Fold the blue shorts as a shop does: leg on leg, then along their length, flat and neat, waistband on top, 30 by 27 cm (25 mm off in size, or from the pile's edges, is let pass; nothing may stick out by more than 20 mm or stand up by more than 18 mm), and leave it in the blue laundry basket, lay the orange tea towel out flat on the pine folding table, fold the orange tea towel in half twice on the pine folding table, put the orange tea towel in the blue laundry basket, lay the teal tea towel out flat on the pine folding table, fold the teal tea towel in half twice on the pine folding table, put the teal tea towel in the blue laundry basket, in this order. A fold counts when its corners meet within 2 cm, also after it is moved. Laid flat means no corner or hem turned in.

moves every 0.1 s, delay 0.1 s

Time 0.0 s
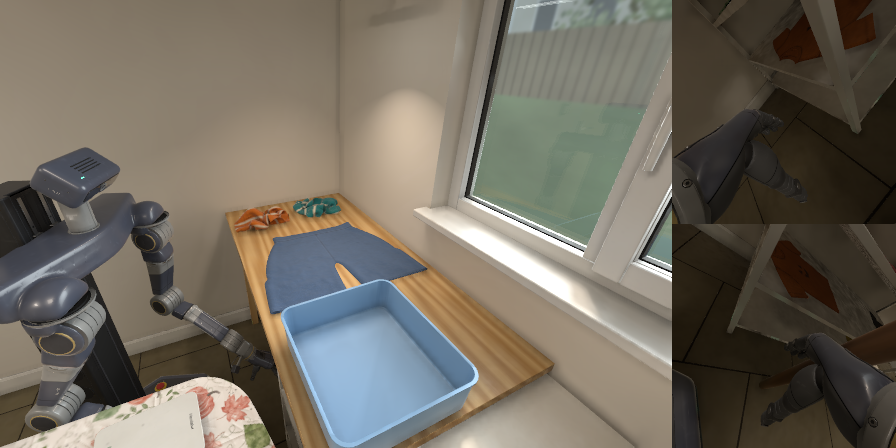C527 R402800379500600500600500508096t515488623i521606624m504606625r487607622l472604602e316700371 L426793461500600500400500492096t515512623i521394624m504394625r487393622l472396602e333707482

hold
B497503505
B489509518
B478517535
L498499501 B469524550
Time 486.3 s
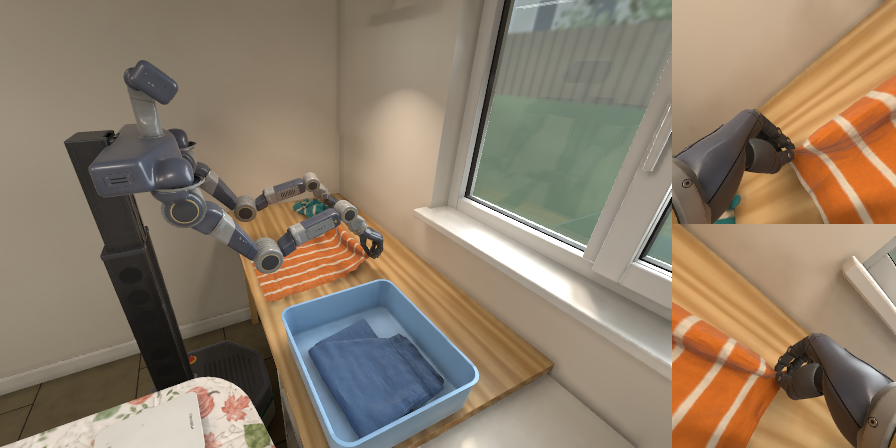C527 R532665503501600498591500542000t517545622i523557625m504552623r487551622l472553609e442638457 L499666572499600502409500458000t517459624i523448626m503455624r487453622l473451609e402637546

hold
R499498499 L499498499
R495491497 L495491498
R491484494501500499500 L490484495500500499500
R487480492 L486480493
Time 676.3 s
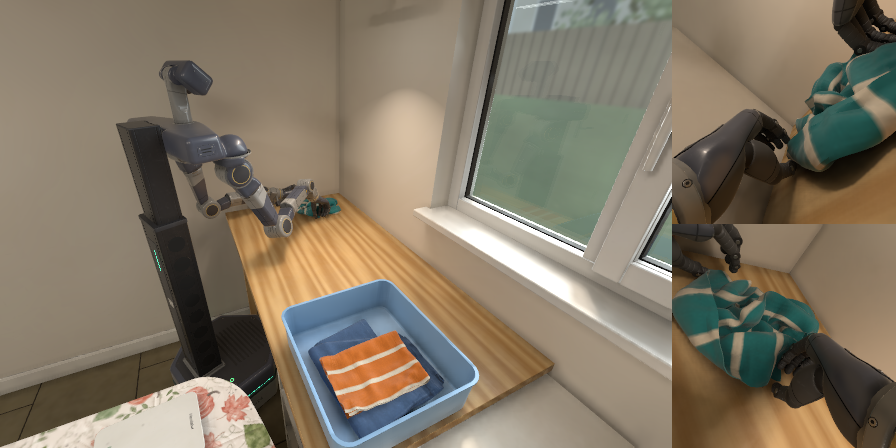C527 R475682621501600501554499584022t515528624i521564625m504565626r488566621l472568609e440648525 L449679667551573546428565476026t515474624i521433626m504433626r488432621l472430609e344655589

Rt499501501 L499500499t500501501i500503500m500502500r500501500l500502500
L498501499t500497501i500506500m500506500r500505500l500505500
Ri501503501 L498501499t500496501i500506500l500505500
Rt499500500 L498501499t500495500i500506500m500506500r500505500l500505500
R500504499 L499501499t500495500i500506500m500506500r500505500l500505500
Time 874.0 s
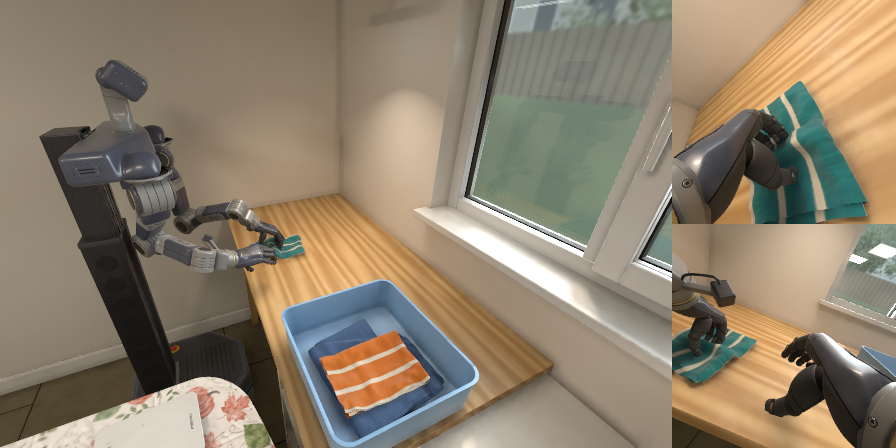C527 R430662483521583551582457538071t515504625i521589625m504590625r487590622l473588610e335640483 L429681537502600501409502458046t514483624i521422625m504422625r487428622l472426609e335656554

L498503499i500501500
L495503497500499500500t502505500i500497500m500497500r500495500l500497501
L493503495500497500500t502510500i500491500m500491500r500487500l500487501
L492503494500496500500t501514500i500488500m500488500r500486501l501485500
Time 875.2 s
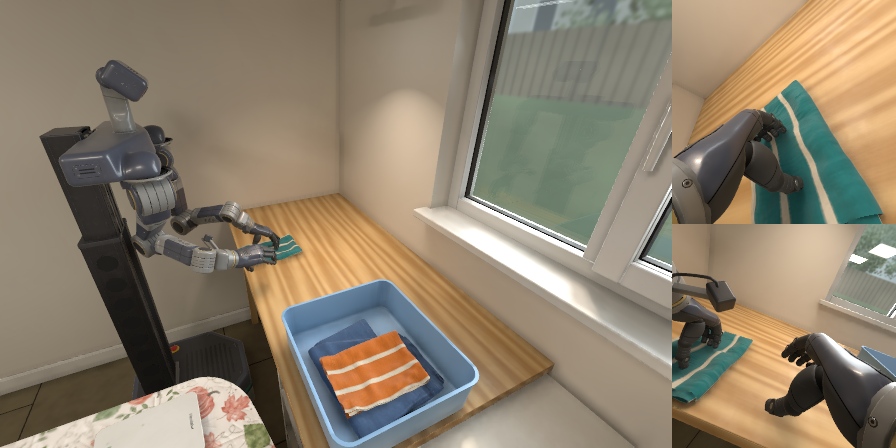C527 R430662483521583551582457538071t515504625i521589625m504590625r487590622l473588610e335640483 L423681533502600501413502451075t515498624i521409626m504407625r487410622l472407608e332657552

L492502494t500487500i500505500m500504500
L492502494t501491500i500505500m500505500r500503500l500502500
L492502495500500500500t501495500i500504500m500505500r500504500l500504500
L492502495i500504500m500505500r500506500l500506500
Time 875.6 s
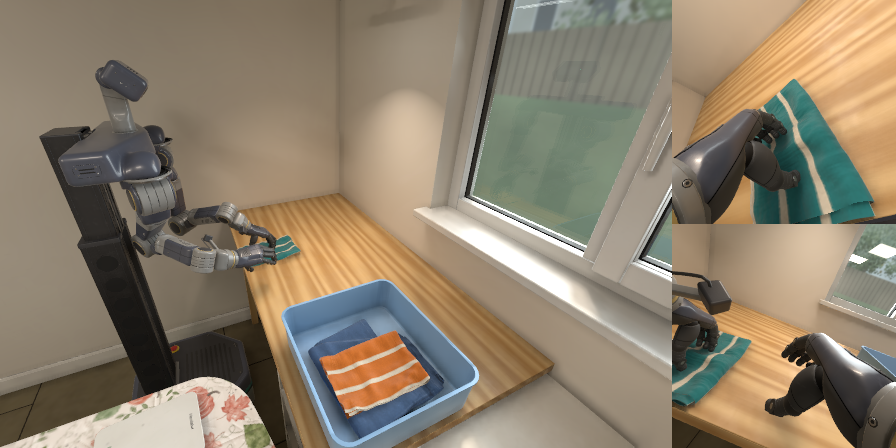C527 R430662483521583551582457538071t515504625i521589625m504590625r487590622l473588610e335640483 L419681530502600501413502450059t514486624i521414626m504411625r487414622l472413609e329657550

L492502495m500505500r500506500l500506500
L492502494i500503500r500505500l500504500
L491503494500499500500m500503500r500504500l500503500
L491502495i500502500m500503500
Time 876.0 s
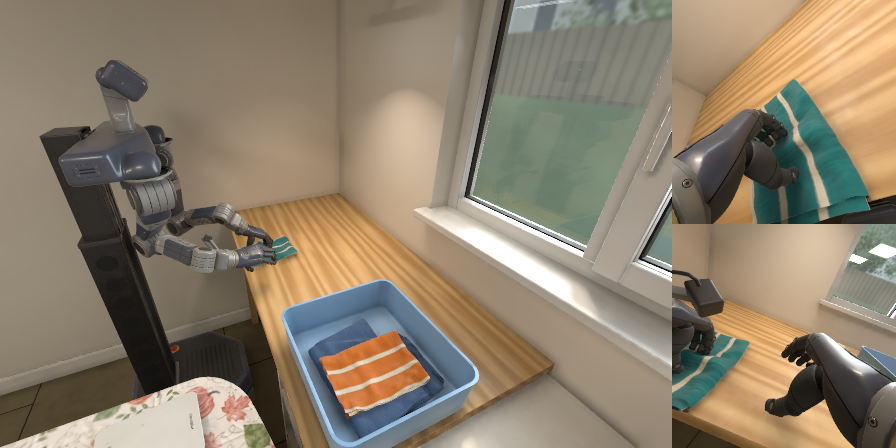C527 R430662483521583551582457538071t515504625i521589625m504590625r487590622l473588610e335640483 L417681529502600501414502450052t515484624i521417626m504416625r488421622l472419609e327657549

L491502495r500502500l500502500
L492503494i500502500r500502500l500502500
L492503495t500502500m500502500
hold
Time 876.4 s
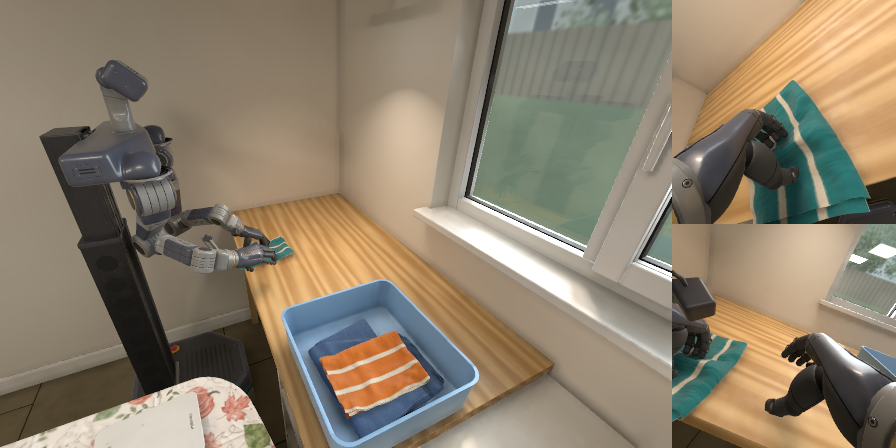C527 R430662483521583551582457538071t515504625i521589625m504590625r487590622l473588610e335640483 L414681527502600501414502449050t515483624i521419626m504418625r488424622l472422609e324657548

Lm500502500r500501500l500501500
L498503498i500501500
Lr500501500l500501500
L497502498i500501500
L495503497m500502500
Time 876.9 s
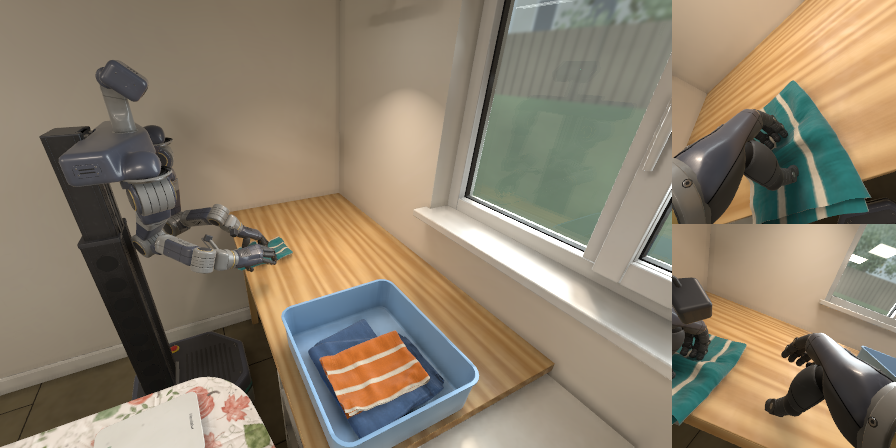C527 R430662483521583551582457538071t515504625i521589625m504590625r487590622l473588610e335640483 L413681527502600501414502449049t515483624i521420626m504419625r488425622l472423609e324657548

L493503496
L492503496i500501500r500501500
L492503496t500502501l500501500
L491503496i500501500
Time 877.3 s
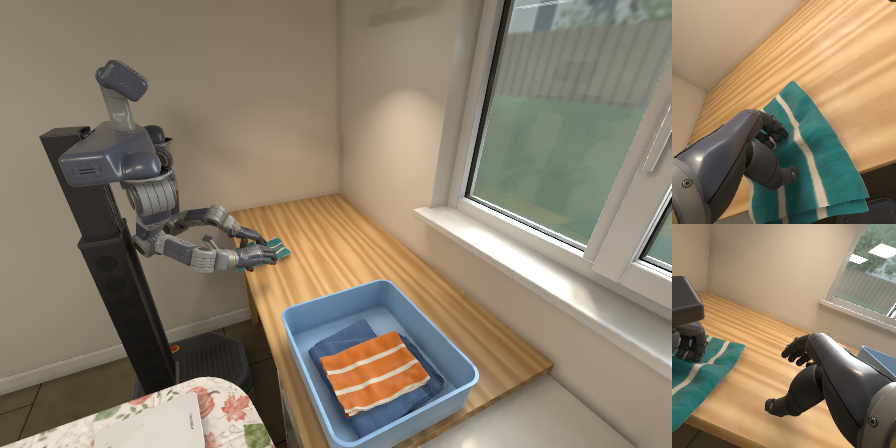C527 R430662483521583551582457538071t515504625i521589625m504590625r487590622l473588610e335640483 L411681525502600501414502449048t515482624i521420626m504419625r488426622l472423609e322657547

L492503496
L495503497t500503500i500502500m500502500r500501500l500501500
Lt500503500
hold
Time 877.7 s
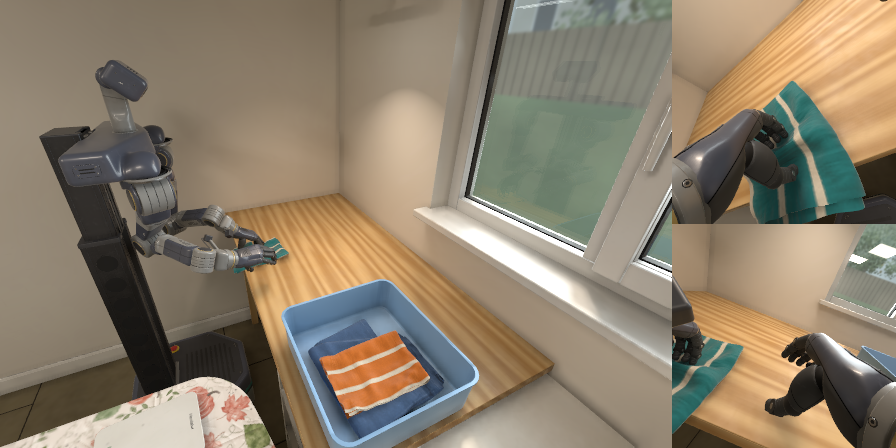C527 R430662483521583551582457538071t515504625i521589625m504590625r487590622l473588610e335640483 L409681525502600501414502449046t515481624i521421626m504420625r488427622l472425609e320657547

hold
Lr500501500l500501500
L499499500500500500500
L499496500t500506501i500498500m500498500r500496500l500496501
L499493500t500510501i500493500m500493500r500488500l500488501
L499491500t500512500i500490500m500490500r500487500l501487500
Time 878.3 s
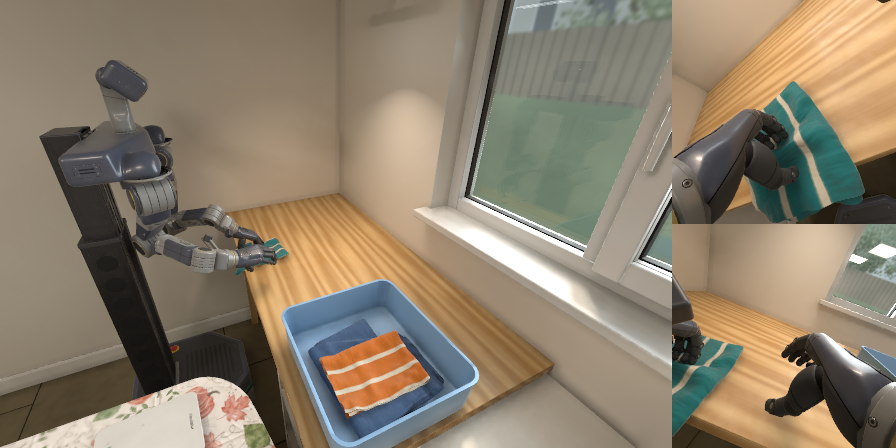C527 R430662483521583551582457538071t515504625i521589625m504590625r487590622l473588610e335640483 L409681525502600501414502449048t515484624i521421626m504421625r488427622l472424609e320657547

L499489500i500492500r500487500
L498489501499500498500l500495498
L497490502499501496500
L495490503499501495500
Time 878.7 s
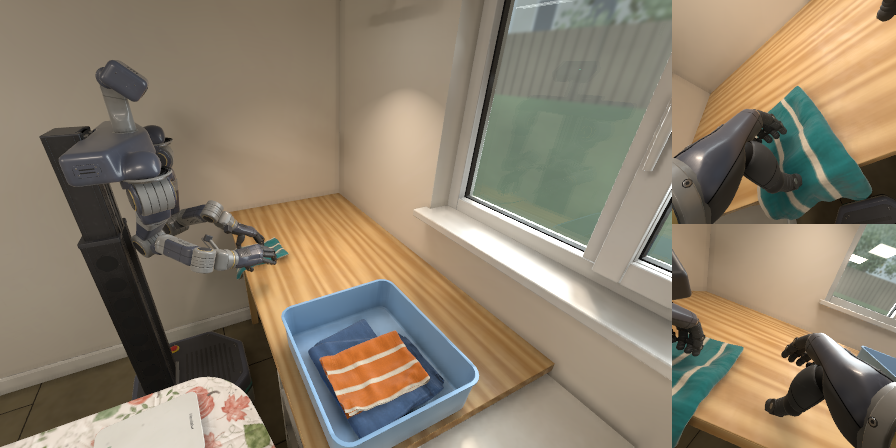C527 R431662483521583551582457538071t515504625i521589625m504590625r487590622l473588610e335640483 L409676525504600500414503449069t515495624i521411626m504411625r488411622l473411609e320657546

L494489503499501494500
L494490503499501495500
L494492504499501495500
L496495503
